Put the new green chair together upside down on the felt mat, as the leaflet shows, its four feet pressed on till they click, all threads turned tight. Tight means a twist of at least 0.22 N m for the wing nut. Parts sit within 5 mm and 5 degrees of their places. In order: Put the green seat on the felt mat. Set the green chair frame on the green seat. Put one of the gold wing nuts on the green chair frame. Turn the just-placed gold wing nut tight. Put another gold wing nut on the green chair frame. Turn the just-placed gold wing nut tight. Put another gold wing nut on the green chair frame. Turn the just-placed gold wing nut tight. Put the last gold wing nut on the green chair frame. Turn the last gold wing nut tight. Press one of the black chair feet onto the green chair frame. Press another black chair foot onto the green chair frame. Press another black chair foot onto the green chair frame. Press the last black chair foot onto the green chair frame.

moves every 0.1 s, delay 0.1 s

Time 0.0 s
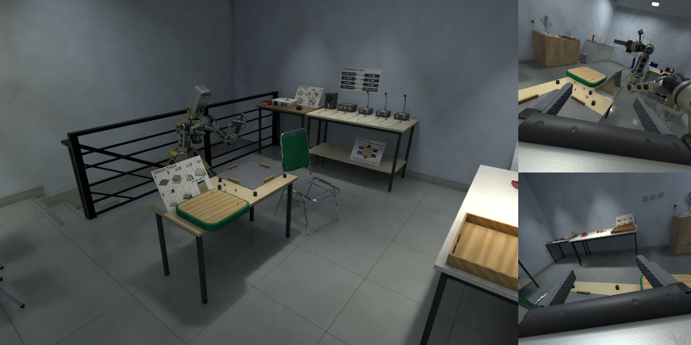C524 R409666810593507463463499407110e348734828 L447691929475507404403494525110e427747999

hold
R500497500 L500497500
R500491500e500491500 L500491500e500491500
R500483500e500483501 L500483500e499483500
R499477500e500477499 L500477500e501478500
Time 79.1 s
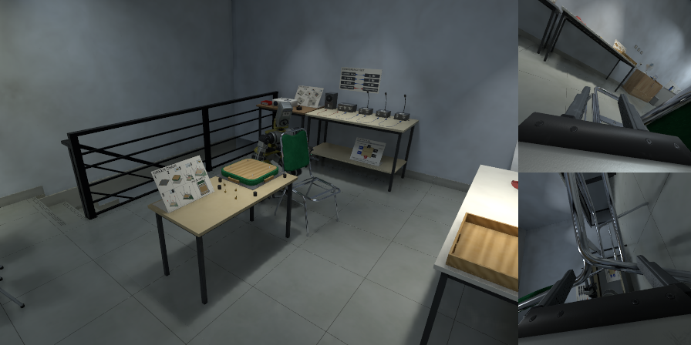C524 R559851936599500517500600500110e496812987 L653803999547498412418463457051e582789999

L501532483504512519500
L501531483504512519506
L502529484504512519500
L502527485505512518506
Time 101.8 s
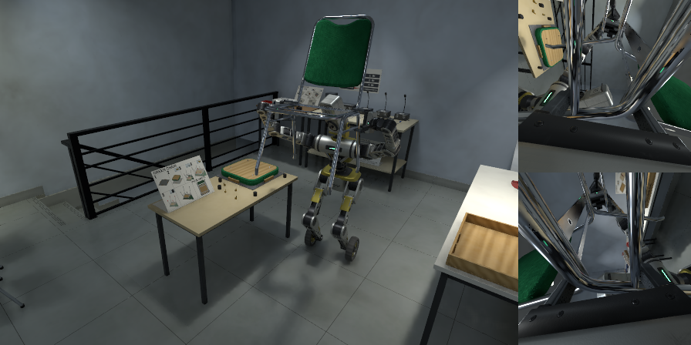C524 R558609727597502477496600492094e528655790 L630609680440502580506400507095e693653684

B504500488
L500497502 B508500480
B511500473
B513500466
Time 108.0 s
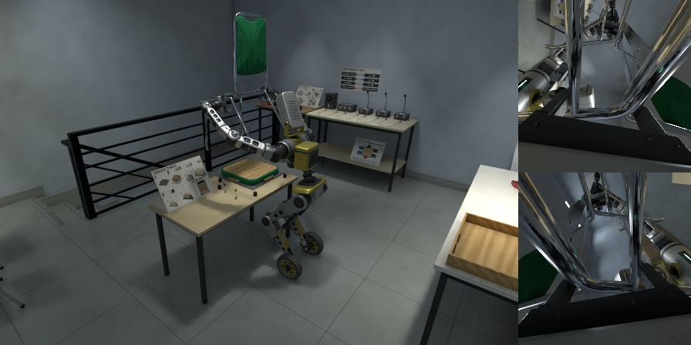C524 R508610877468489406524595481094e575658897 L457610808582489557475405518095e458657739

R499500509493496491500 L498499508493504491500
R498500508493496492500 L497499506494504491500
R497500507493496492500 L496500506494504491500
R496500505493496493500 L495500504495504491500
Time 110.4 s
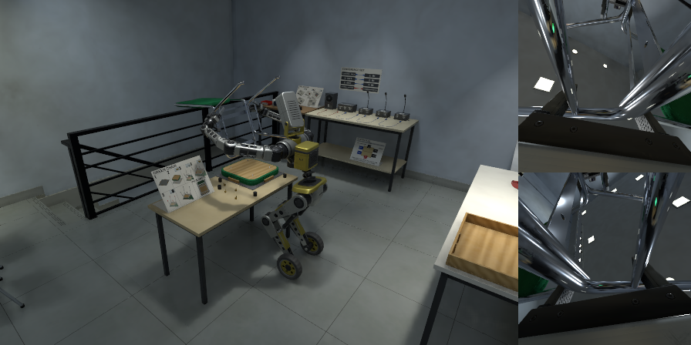C524 R476631904434449444575466443095e574675900 L425630835535449578425534556095e454673740

R496507512492501495500 L492507508497499491500
R497508513492502494500 L492508510496499491500
R498509514492502494500 L492509511496499490500
R498510516492502494500 L493510512496499490500
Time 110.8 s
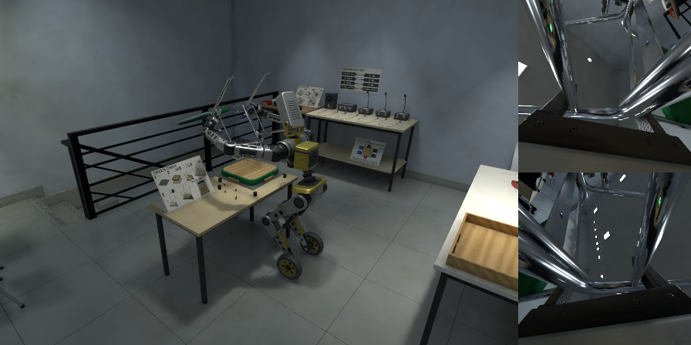C524 R471638910424454454565442450095e576676901 L420638842524454586435558549095e454674740

R498512516492502493500 L493512512496499490500
R499514516492502493500 L494514512495499490500
R499516517491502493500 L494516513495499490500
R500520518491503492500 L494519514494498490500
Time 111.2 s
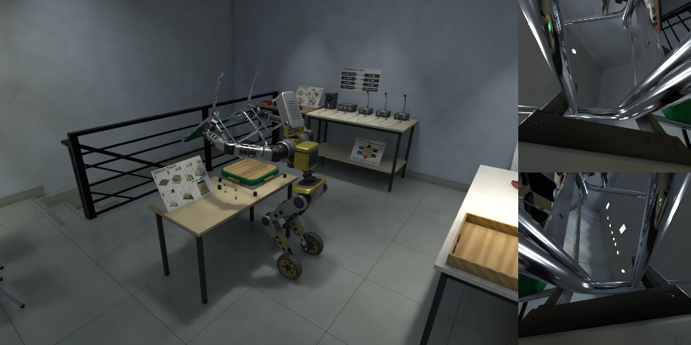C524 R468649918414465462549421462095e577676901 L416649850514465592451579538095e454674744

R500523518491503492500 L495523514494498489500
R501527519490503491500 L495527515493498489500
R502530520490503491500 L495530516493499488500
R503533521490503490500 L496533517493499488500
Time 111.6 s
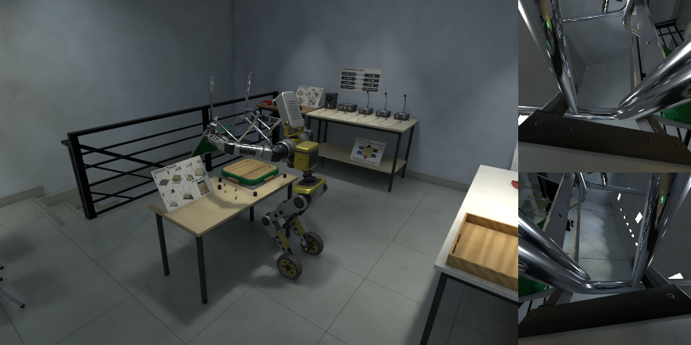C524 R466662925408476468533410473095e577678901 L414662857509475596466590526095e454676747

R504535521490503490500 L497535517493499488500
R505535521491503491500 L498534516493499489500
R506534519492502492500 L499533515493499490500
R506527516493502494500 L499526512495499492500
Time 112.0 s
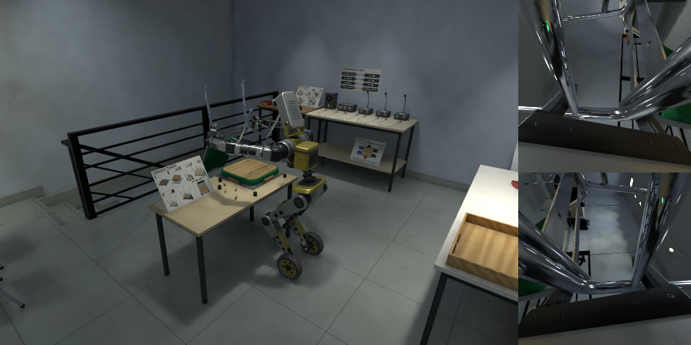C524 R466681933404489473515402487094e574681901 L413681867506488599484598512095e455680756

R505520512495502496500 L499520508496499494500
R505510509496502497500 L499510503498499496500
R505504506 L499504500499499497500
R504498503498501500500 L499497498
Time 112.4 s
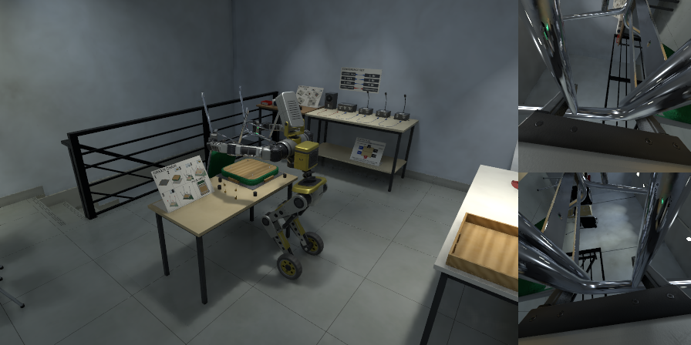C524 R467693938403496475506400494094e570686899 L413693872505495600493600505095e457684763

hold
R504492501499501500500
hold
hold
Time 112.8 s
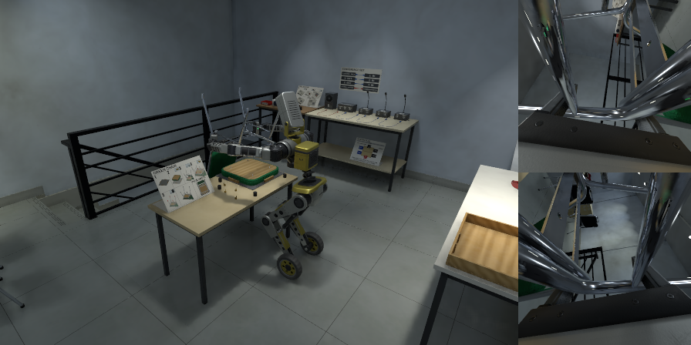C524 R467695939403496476505400494094e569687899 L413695873505496600494600504095e457685763

hold
R503496501e501498500 L499495496e499497498
R503502501e501505500 L499502496e499503498
R503510501e501513500 L499509496e499512497
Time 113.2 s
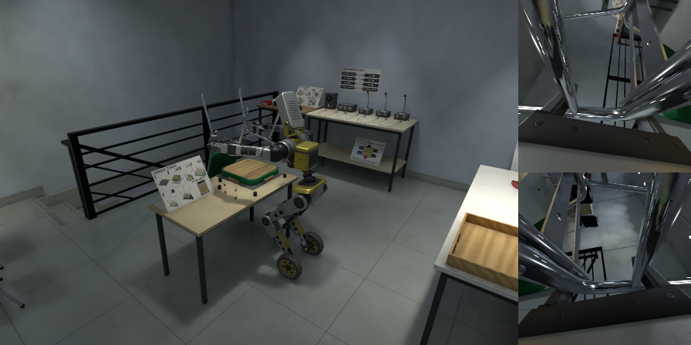C524 R468695939403496476505400494094e569687899 L413695873505496600494600505095e457685764

R504514501e501515501 L499513496e499515497
R504513501e501516501 L499512496e499515498
R504511501e501517501 L499511496e499516498
R504510501e502516501 L499509496e499515497
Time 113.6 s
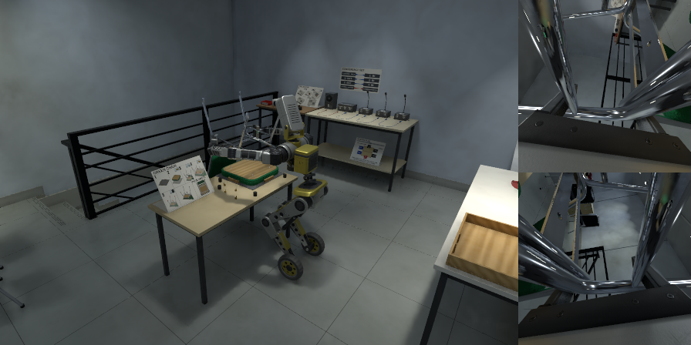C524 R468704939403496476505400494094e569694899 L413704873505496600494600504095e457692764

R503510501e502516501 L498509495e499515497
R503511501e502518501 L498511495e499516497
R504514501e502519501 L499514496e499519497
R504514501e502519501 L499513496e499519497
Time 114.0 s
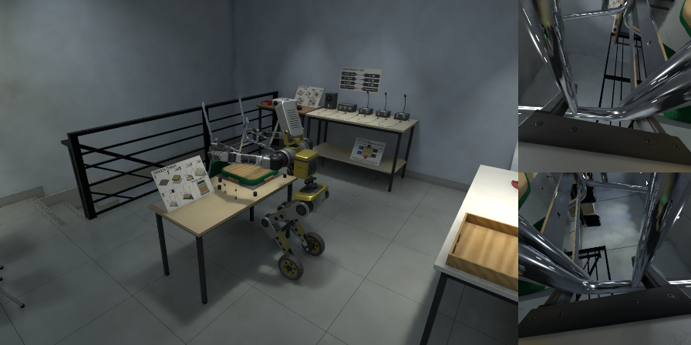C524 R467713939403497476505400494094e569703899 L413713873505496600494600504095e457701764

R504513501e502518501 L499512496e499517497
R504511501e502516501 L499510496e499515497
R504508501e502516502 L499508496e498515497
R504502501e503511502 L498502496e498510496
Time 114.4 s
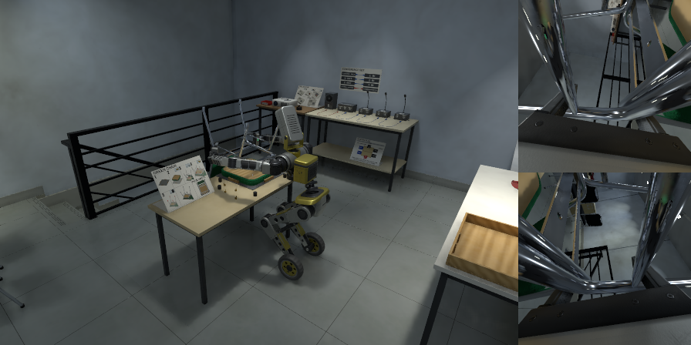C524 R468723939403497476505400494094e569715899 L413723873505496600494600504095e457713764

R504495501
hold
hold
hold
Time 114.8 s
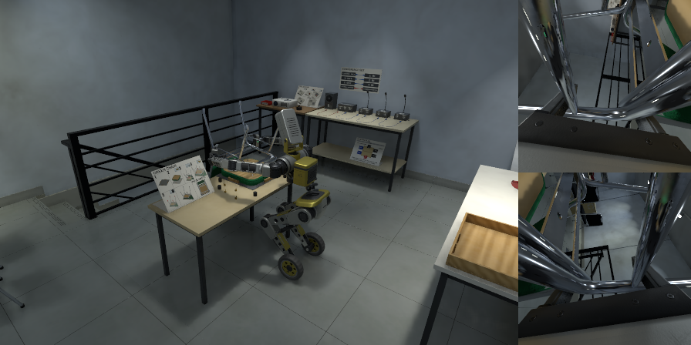C524 R468725939403496476505400494094e570716899 L413725873505496600494600504095e457714764

hold
R505503500498500499500 L500502494499499498500
R506513498497500498500 L502512492498499497500
R507522497496500497500 L502521492498500496500
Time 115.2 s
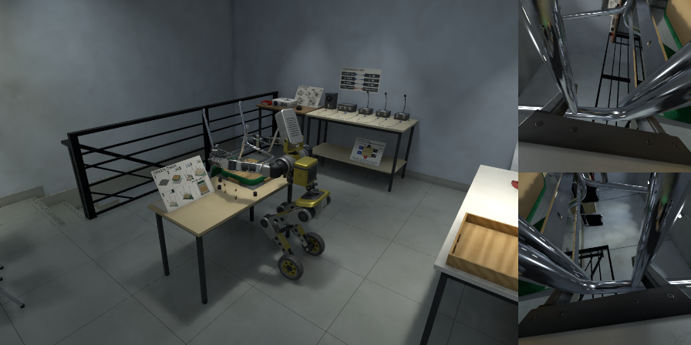C524 R468726939403497476505400494094e570716899 L414726873504496600494600504095e457714763

R508522497496500497500 L502521492498500495500
R509522497495500497500 L503521491497500495500
R508521496495500496500 L503520491497500495500
R507516497496500497500 L502517492498500495500
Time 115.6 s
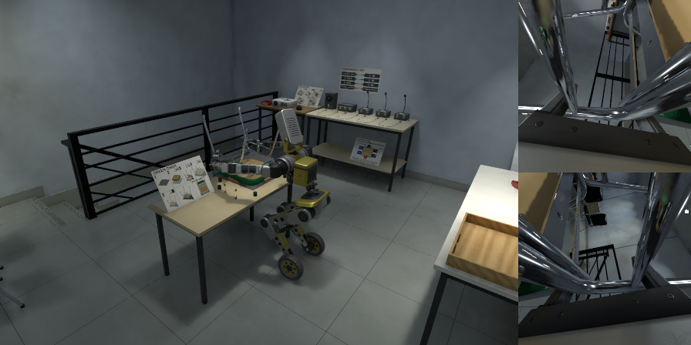C524 R469739937403500476501400498094e572721900 L415739871504500600498600500095e457719761

R507510499497500498500 L501510493499500496500
R505501500 L500501494
R504495501
hold
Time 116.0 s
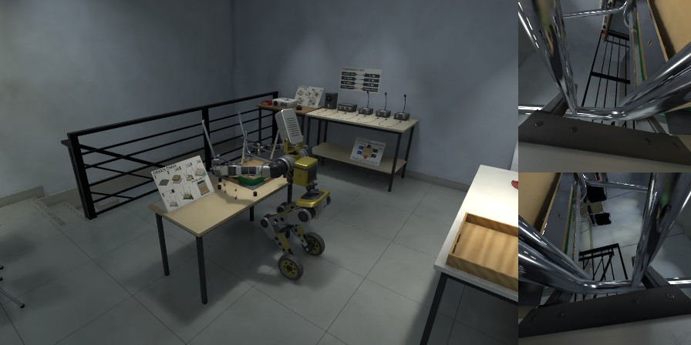C524 R471747936403503476497400501094e573724900 L417747870504503600502600497095e457723760

hold
R504497502 L498496496
R504501502498500499500 L498501497500501498500
R504502502 L498502497
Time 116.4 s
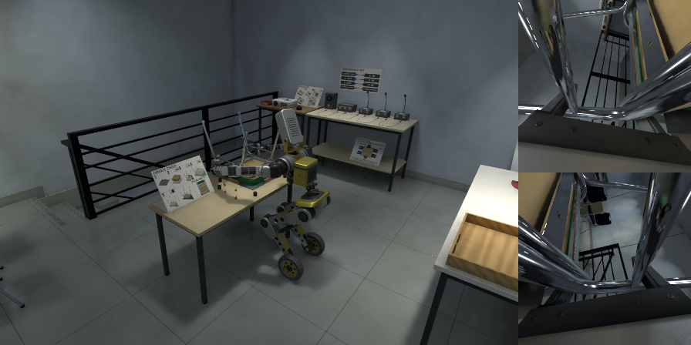C524 R471748936403502476497400501094e573725899 L417748870504502600501600498095e457723760

R504501501 L498500496
R504500501 L498500495
R503500501 L498500496500500498500
R504497502 L499497496
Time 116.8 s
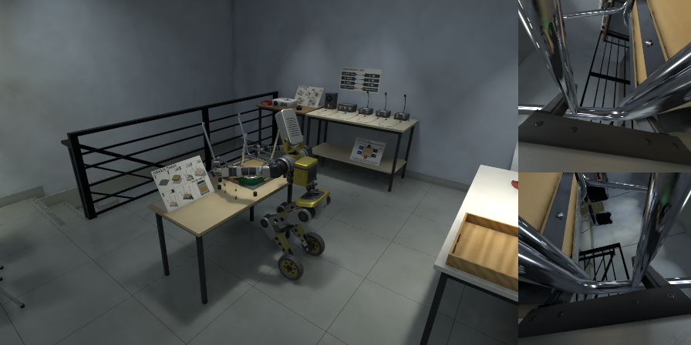C524 R471752936403503476497400501094e572727899 L416752870504502600502600498095e458726762

hold
hold
R503494501
R503496501498500500516 L498496496500500498515
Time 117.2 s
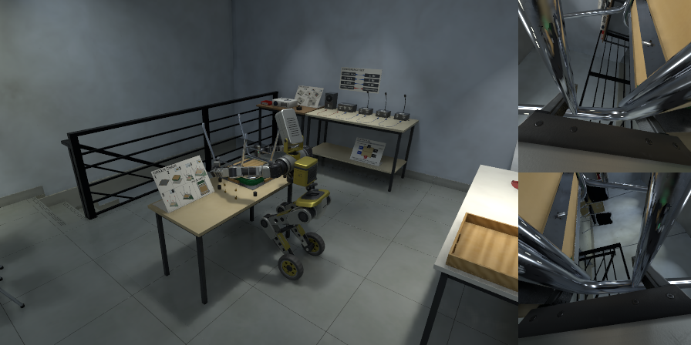C524 R471752936403503476497400501094e571727898 L417752870504503600502600497095e458726762

hold
hold
hold
R502503498 L501502498
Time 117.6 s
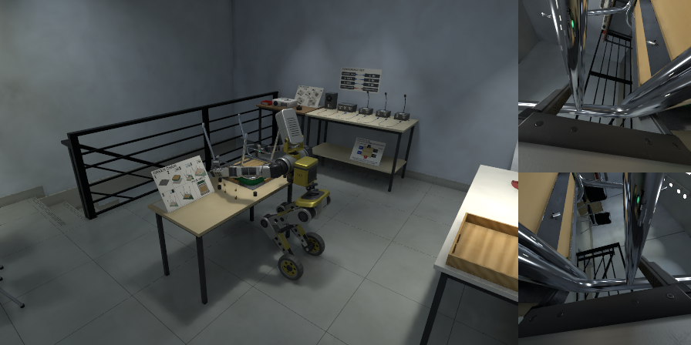C524 R472751937403502477497400503110e571727898 L416751869504502600504600497110e458726762

R510502500500500499500 L501501490
R518501501 L502500482
R523500501 L503500477
R526500500 L504500475
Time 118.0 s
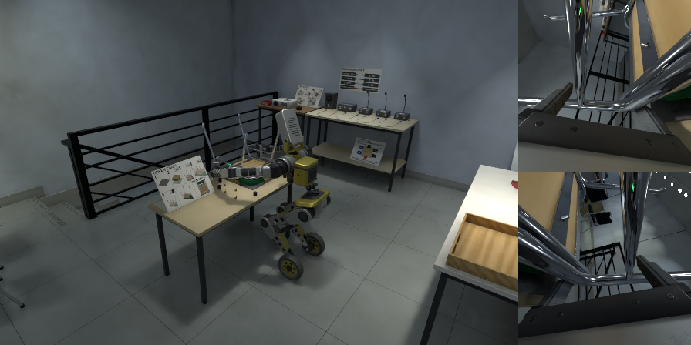C524 R477751937403503477496400503110e577726900 L416751863504503600504600497110e456725756

R531499498 L508499471
R534498494 L512498467
R536497492 L514498465
R536497492 L514498466
